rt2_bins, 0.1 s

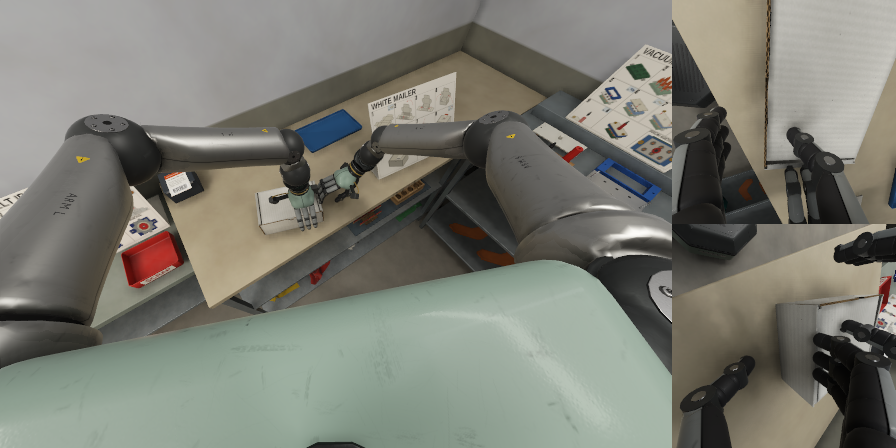R 600 -78 69, -6 61 -79, -8 79 61, 67, tips 0 -43 145, 23 41 147, 0 41 147, -23 41 147. L 552 20 99, 15 0 -99, 98 8 15, 67, tips 0 12 152, 23 -72 147, 0 -72 147, -23 -72 147. Base. Head -11 62. Camera 116 -12 770, 46 -9 -88, -18 -98 0

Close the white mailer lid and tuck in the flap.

0 128 128 128 128 128 128 151 128 128 128 128 128 128 128 128 128 128 128 128 125 128 125 128 128 128 143 128 128 128 128 128 128 128 128 128 128 128 128 128 128 128 128 128
